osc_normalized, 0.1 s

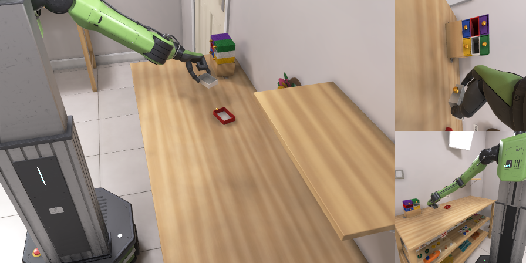R 234 -658 80, -63 -35 -69, 46 -89 3, 32, tips 15 15 124, 15 79 126, 6 44 65, -10 42 58. Base. Camera -1057 -337 895, 74 -17 -65, -23 -97 -1

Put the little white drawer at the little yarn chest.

[0.105, 0.039, 0.050, 0.005, -0.009, 0.200, 0.65, 0.000, 0.000, 0.000, 0.000, 0.000, 0.000, 0.000, 0.000, 0.000, 0.000, 0.000, 0.000, 0.000, 0.000, 0.000]
